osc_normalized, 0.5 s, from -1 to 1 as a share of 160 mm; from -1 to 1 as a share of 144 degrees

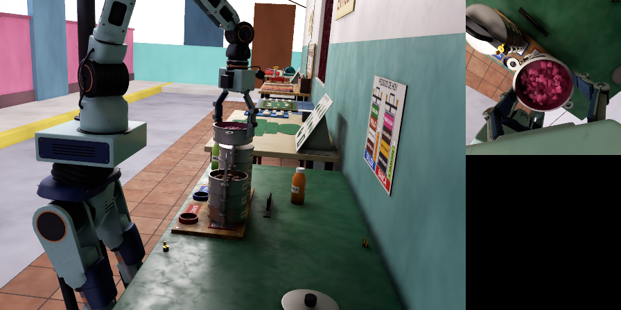R 385 115 297, 0 1 -100, 81 -59 -1, 121. Base. Camera 540 -1150 548, -12 96 -25, 99 13 5

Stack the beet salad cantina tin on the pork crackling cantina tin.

[-0.037, -0.010, -0.001, -0.002, 0.001, 0.012, -0.61, 0.000, 0.000, 0.000]
